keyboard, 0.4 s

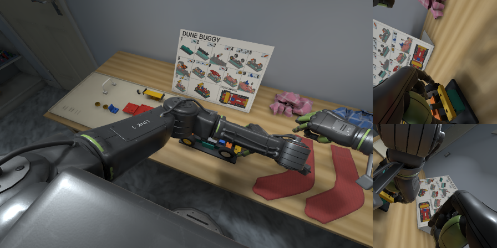R 358 441 286, -15 85 50, -73 -44 52, 0, tips 21 44 80, 18 48 124, 6 43 75, -10 40 66, -22 39 60. L 212 546 295, -50 85 17, -37 -3 -93, 55, tips 15 1 125, 15 -94 125, 6 -44 74, -10 -40 66, -21 -39 59. Base. Head 22 55. Camera 624, 0 82 58, 100 0 0

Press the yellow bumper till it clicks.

L> d1 r17 x1
